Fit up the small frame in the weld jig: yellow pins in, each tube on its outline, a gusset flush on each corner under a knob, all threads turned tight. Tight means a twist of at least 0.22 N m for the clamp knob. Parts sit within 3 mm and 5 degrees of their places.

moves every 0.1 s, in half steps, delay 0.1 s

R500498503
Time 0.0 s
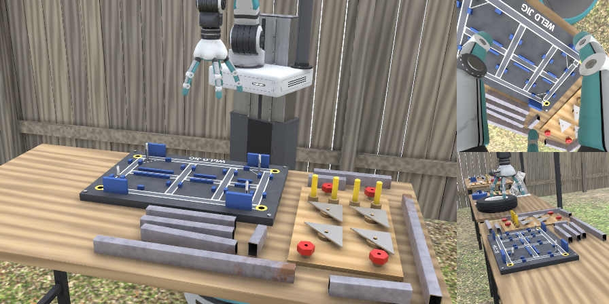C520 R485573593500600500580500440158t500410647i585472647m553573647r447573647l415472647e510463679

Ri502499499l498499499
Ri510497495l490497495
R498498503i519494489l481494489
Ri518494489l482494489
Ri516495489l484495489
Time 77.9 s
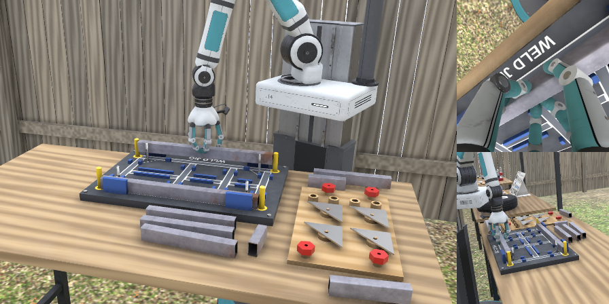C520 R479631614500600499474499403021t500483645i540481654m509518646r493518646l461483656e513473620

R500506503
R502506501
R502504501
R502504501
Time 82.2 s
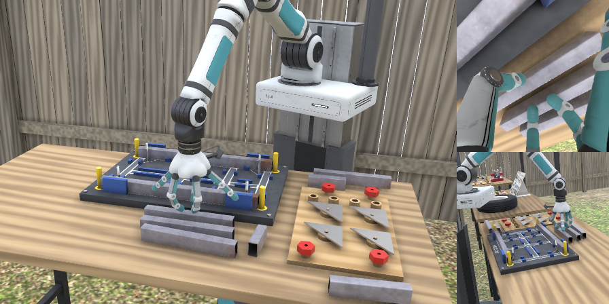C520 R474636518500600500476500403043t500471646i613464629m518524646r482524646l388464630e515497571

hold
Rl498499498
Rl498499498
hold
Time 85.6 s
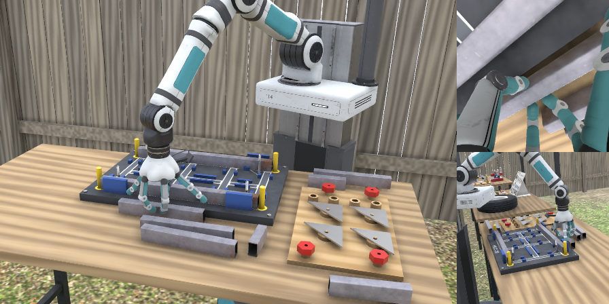C520 R453642528500600500475500403028t500479647i613464629m513518647r487518647l391465633e503504576

Rt500499500r502496500
Rt500506497m496494497r502496498
Rt500518489i495501504m489485490r509487491l499499499
Rt500529481i494502505m484477484r514479484l502500501
Rt500531478i494502505m484476482r515477482l505501504
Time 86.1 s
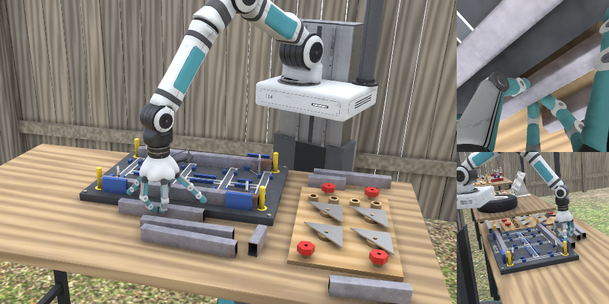C520 R453642528500600500475500403021t500481646i608465633m508516645r491516645l394465635e503504576

Ri494502505m487476483l505502504
Ri494502505m489476483r511478484l504502503
Ri494502504m490476484
Ri494502504r510477484l501500500
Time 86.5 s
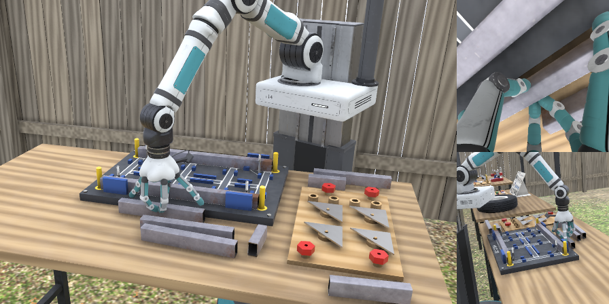C520 R453642528500600500475500403020t500481646i602467638m508516645r492516645l401468641e503504576

Ri494502504m491476484
Ri493502504r509477484
Rt500530478i493502504m491475484
Ri494502504m492475484r508477484l496499497
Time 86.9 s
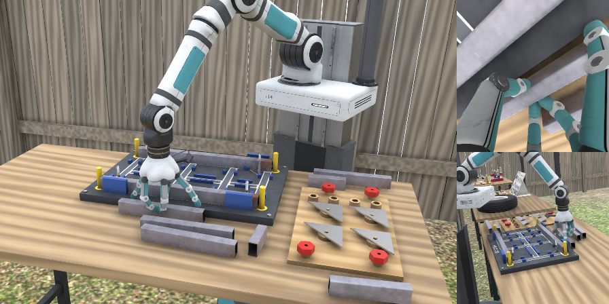C520 R453642528500600500475500403020t500481646i594469643m508516645r492516645l405469643e503504576

Ri494502503
R502494501
Ri499501500m493475484r507476485
Ri499500500
hold
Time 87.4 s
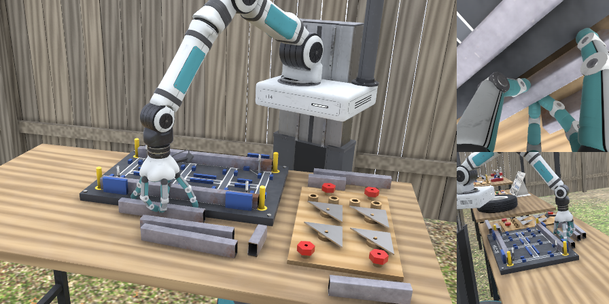C520 R453642528500600500475500403020t500481646i589471645m508515645r492515645l405469643e503504576

hold
Ri514496491m494474484l493498495
Ri516495490
Ri516495490
Ri514496490m493475484r506476485l493498495
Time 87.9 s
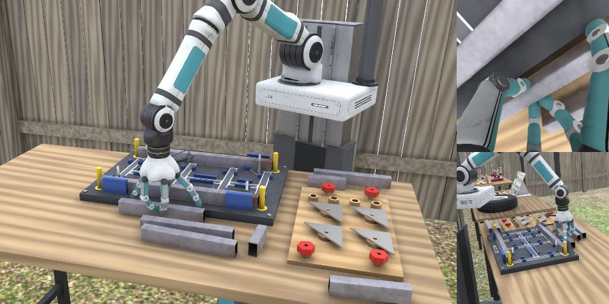C520 R453642528500600500475500403020t500481646i603467637m508515645r492515644l403469642e503504576

hold
Ri505498495l493498495
Rl493498495
Rl493498495
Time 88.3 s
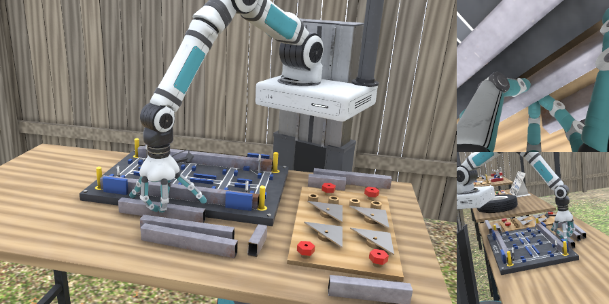C520 R453642528500600500475500403020t500481646i611464630m508515645r492515644l399467639e503504576

hold
hold
R500484503
R500470503
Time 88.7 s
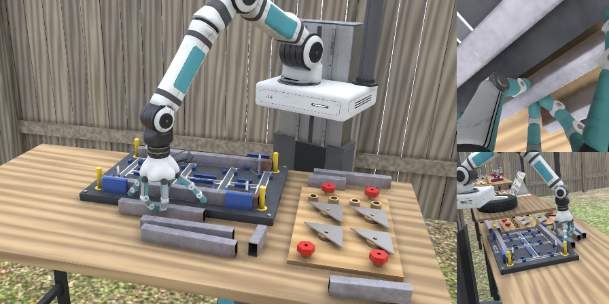C520 R453641528500600500475500403020t500481646i611464630m508515645r492515644l394466636e504503576

R499450504500498500500
R497432510500494500500
R486422527500480500500
R475422546500464500500
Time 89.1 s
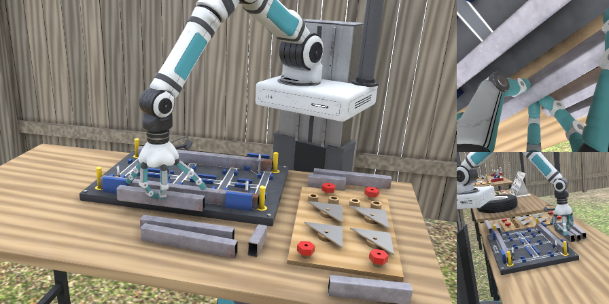C520 R452628531500600500483500402020t500481646i611464630m508515645r492515644l394466635e507495581

R466430564500448500500
R458442576500440500500
R454454582502436501500
R453460587502434501500
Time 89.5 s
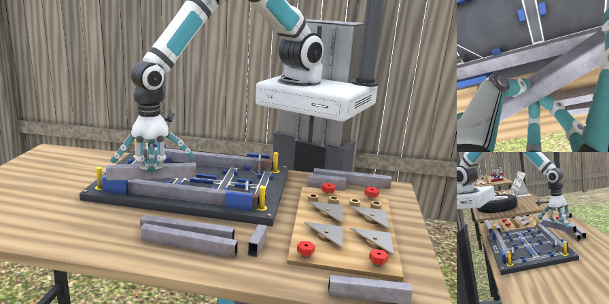C520 R443616546499600499526500403020t500481646i611464630m508515645r492515644l394466635e507487592

R453466587500434500500
R453470587500436500500
R452474588502436501500
R451478590502434501500
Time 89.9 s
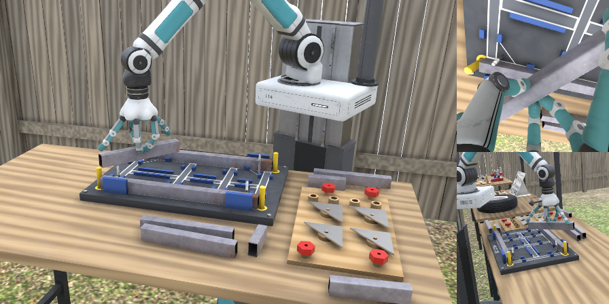C520 R432610566500600499568500427020t500481646i611464630m508515645r492515644l394466635e504484601

R451482590502434501500
R453484590502436501500
R453488590500446500500
R454496585500458500500
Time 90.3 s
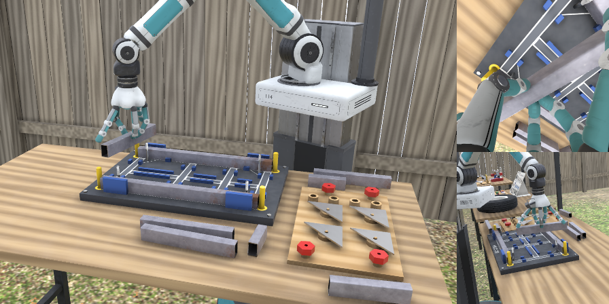C520 R421607586500600499594500466020t500481646i611464630m508515645r492515644l394466635e500485610

R468526563502476501500
R483556534
R496564512
R502556501
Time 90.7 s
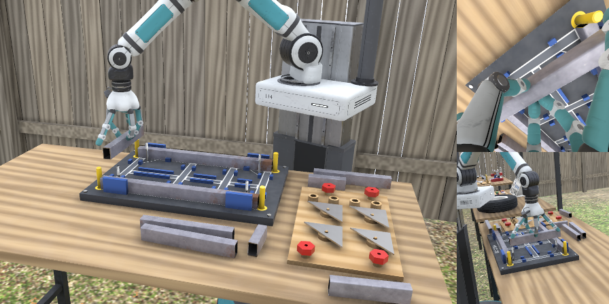C520 R416618595500600500597500476020t500481646i611464630m508515645r492515644l394466635e493491613

R503538500
R504522501
R503506500
hold
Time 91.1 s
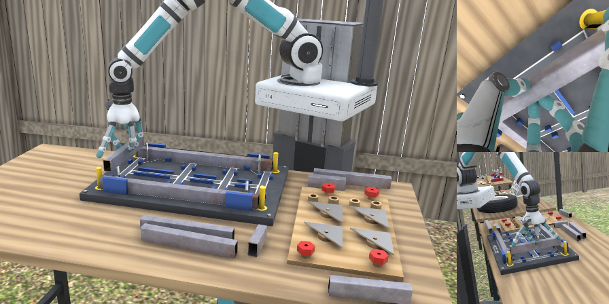C520 R416624595500600500597500476020t500481646i611464630m508515645r492515644l394466635e491494612

hold
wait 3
R504496501
hold
hold
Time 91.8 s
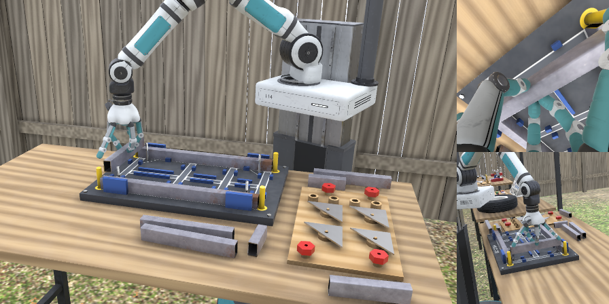C520 R416625595500600500597500476020t500481646i611464630m508515645r492515644l394466635e491494612

hold
R501494498497500500500
R500494493496500502500
R500496493495500504500
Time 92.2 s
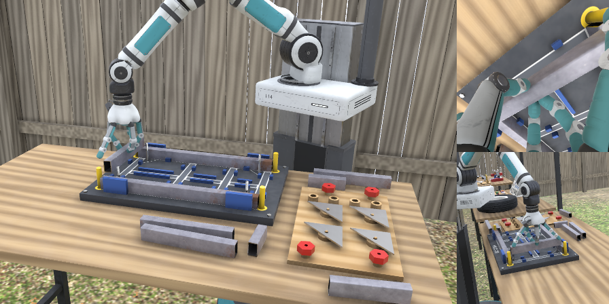C520 R416624594499600499597500476020t500481646i611464630m508515645r492515644l394466635e491494612

R502502497
R502506501
R502506504
R504502508
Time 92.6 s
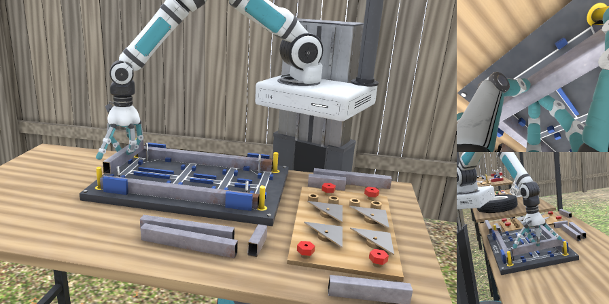C520 R416626594498600497597501476020t500481646i611464630m508515645r492515644l394466635e490495612

R504500508
R504500505
R502502501
R501502498503500500500
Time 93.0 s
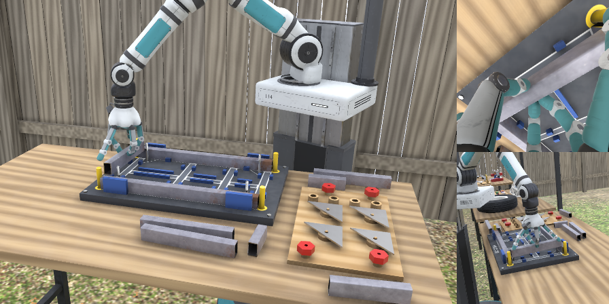C520 R416628595498600497597501476020t500481646i611464630m508515645r492515644l394466635e490495613

R501502498
R501504498503500500500
R501506498503500500500
R502508497503500500500
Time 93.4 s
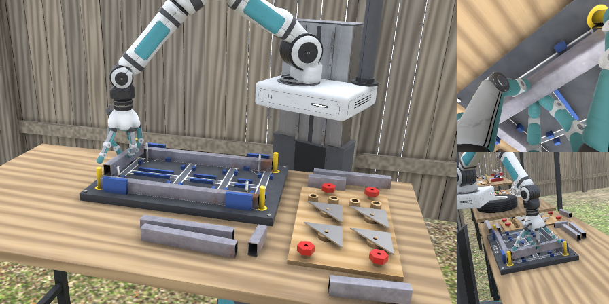C520 R416629594499600500597501476020t500481646i611464630m508515645r492515644l394466635e489497612

R502508497
R502506497
R502506497
R502510497503500500500
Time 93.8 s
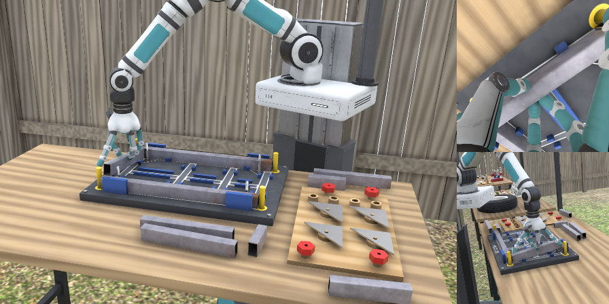C520 R416632594499600500597501475020t500481646i611464630m509515645r492515644l394466635e488498611

R502510497
R502516497
R501496498
hold
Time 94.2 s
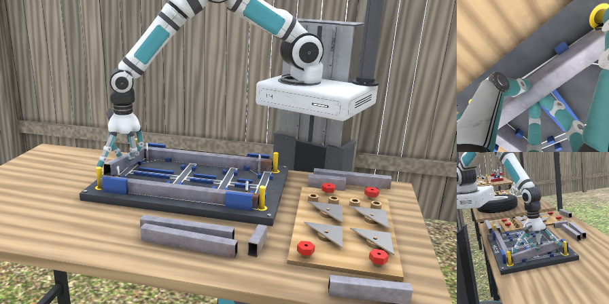C520 R416631594499600501597501475020t500481646i611464630m508515645r493515644l394466635e488499611

hold
hold
hold
hold
R503482500
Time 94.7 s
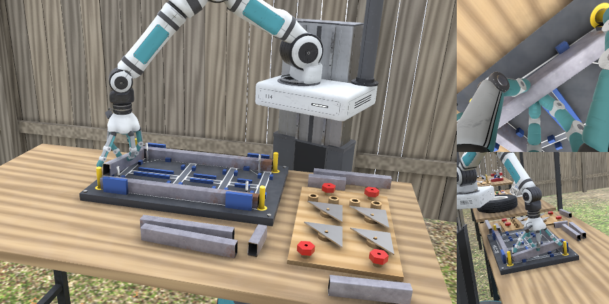C520 R416631594499600501597501475020t500481646i611464630m508515645r492515644l394466635e488498611

R503466500
R503458500
R503462502
R503476502
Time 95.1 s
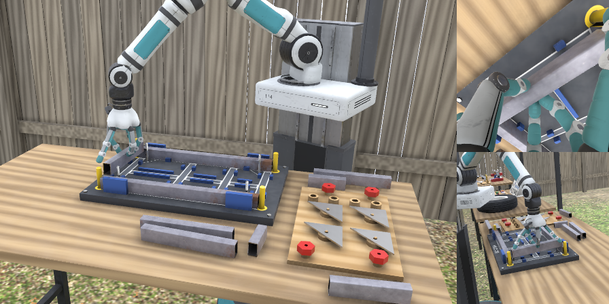C520 R416626594499600501597501476020t500481646i611464630m508515645r492515644l394466635e491495611

R502488501
hold
hold
hold
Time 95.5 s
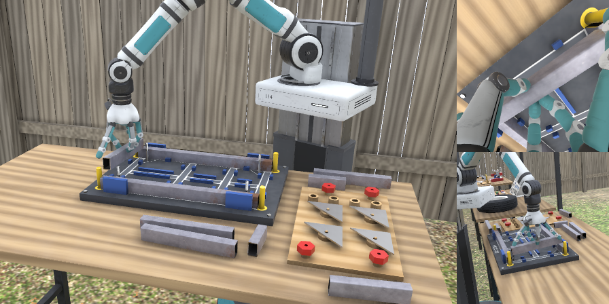C520 R416624594500600501597501476020t500481646i611464630m508515645r492515644l394466635e491494611

R503498502508500499500
R503500502514500498500
R503498500506500499500
R501496498496500502500
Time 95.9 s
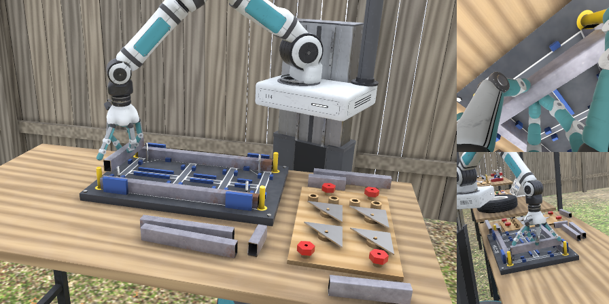C520 R416625594501600507597501476020t500481646i611464630m508515645r492515644l394466635e490496610

R503500500
R503504500
R503506500
R502504504
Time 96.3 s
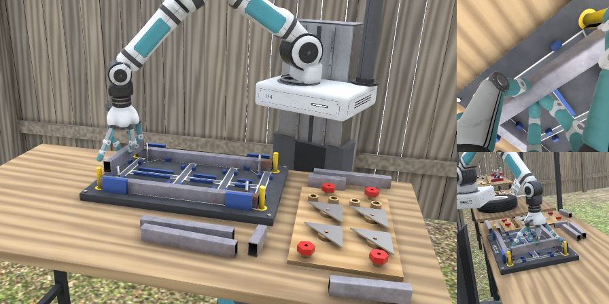C520 R416626594500600505597501476020t500481646i611464630m508515645r492515644l394466635e490496610

R503502510
R504500508
R505500503
R504502501
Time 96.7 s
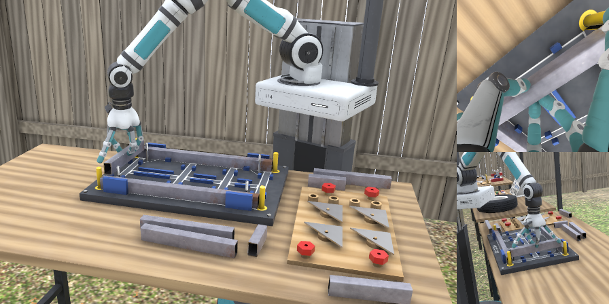C520 R416627595500600505597501476020t500481646i611464630m508515645r492515644l394466635e490496611

R503504500503500500500
R501504498
R501504498503500500500
R501504498
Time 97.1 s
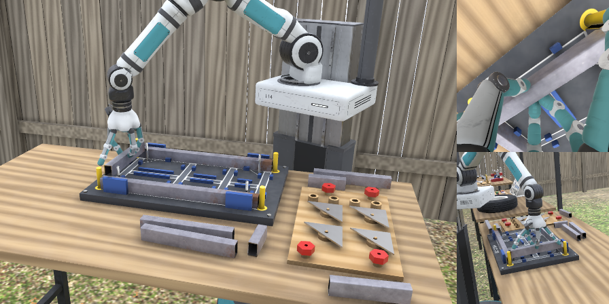C520 R416629595501600507597501476020t500481646i611464630m508515645r492515644l394466635e489498610

R502506497503500500500
R501508498
R503508500
R502506501
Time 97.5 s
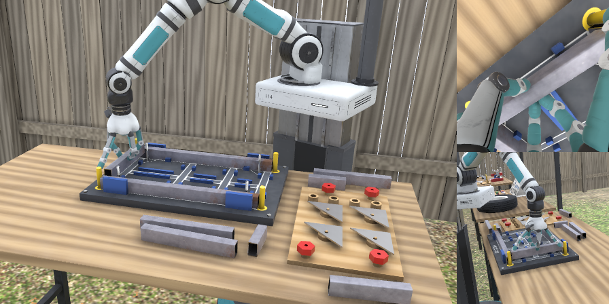C520 R416632594501600508597501476020t500481646i611464630m508515645r492515644l394466635e488500609

R503506500
R503506500
R503506500
R502506501
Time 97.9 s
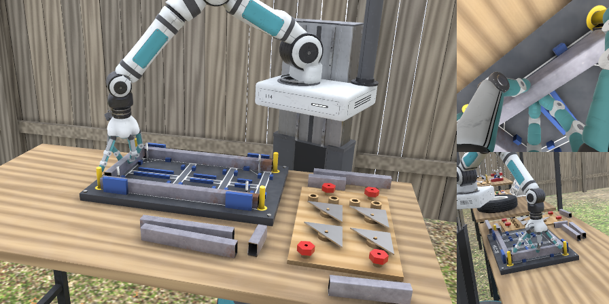C520 R416634594501600508597501476020t500481646i611464630m508515645r492515644l394466635e487501608

R502506501
R502504501
R503500500
hold
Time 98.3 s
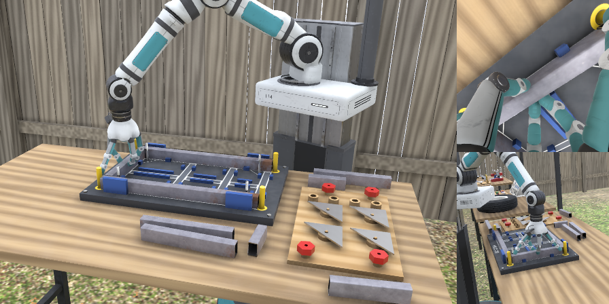C520 R416636594501600508597501476020t500481646i611464630m508515645r492515644l394466635e486502608

hold
R502498501
R502500501t500524485m491483489r508484490l496498496
R502502501t500509496m498493497r501493497l498499499
Rt500499500m501500500r499500500l501500500
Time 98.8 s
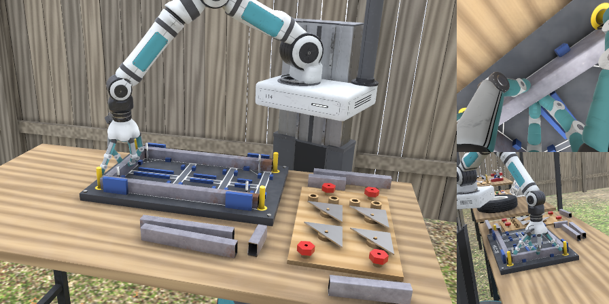C520 R416636594501600508597501476021t500481646i611464630m508516645r493516644l393465634e486503608

Rm501500500r499500500l501501501
Rt500499500
Rm501500500r499500500
Rt500498500m502502500r498502500
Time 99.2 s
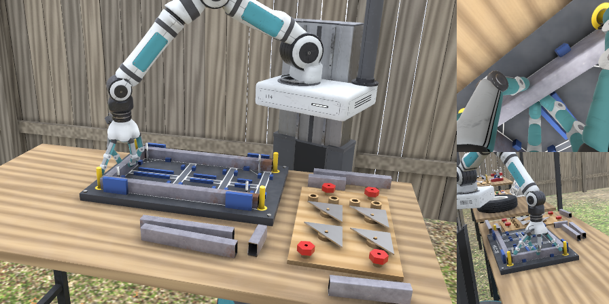C520 R416637594501600508597501476025t500478646i611464630m509517646r492518645l394466635e486503608

Rt500493499m507506500r494505500l498499498
R503494502t500491500i501500500m508507500r491506501l496498496
R504482501t500495501m506504501r494504502l495498495
R503468500t500499501i501500500l495498496
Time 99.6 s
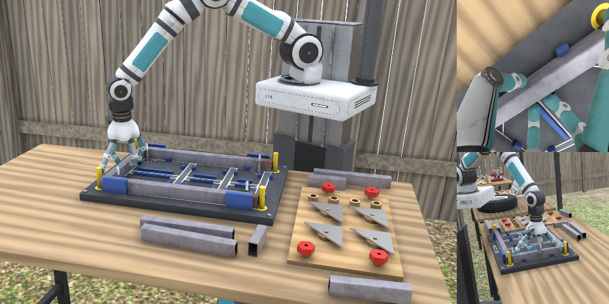C520 R416635594501600508597501476041t500470646i612463629m516523646r484523646l391465632e486502608

R501442498r499501501
R506422495500502500500l498499498
R522418469500518500500
R537430441500538497500
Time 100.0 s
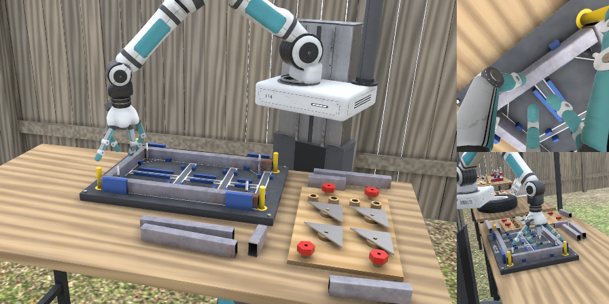C520 R419619589501600508594501466042t500471647i613463629m517523647r484523647l388463629e493493608

R543454425500564497500
R545476426501586498500
R540488433501594498500
R538492436500596497500
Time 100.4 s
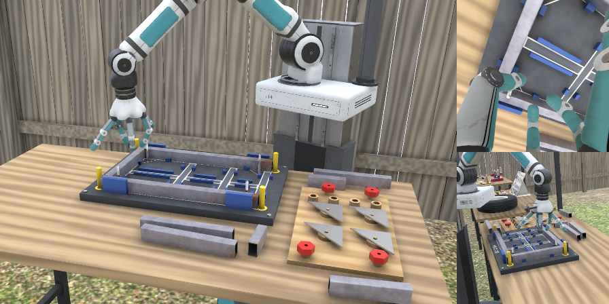C520 R427614575506600506563501422042t500471647i613463629m517523647r484524647l387463629e498490603

R538494439500598497500
R538494439501598498500
R538496439501596498500
R537498438500596497500
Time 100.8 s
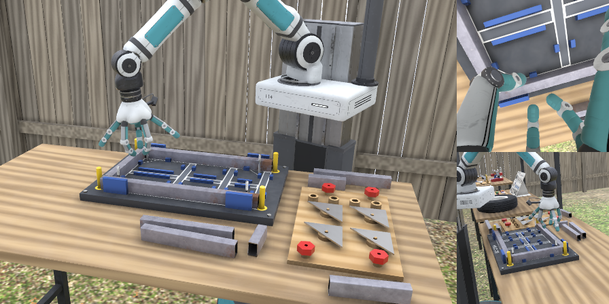C520 R435613561510600501494501400042t500471647i613463629m517523647r483524647l387463629e501489598

R538498439502596497500
R538500439502596497500
R538500439501596498500
R536500442501594498500
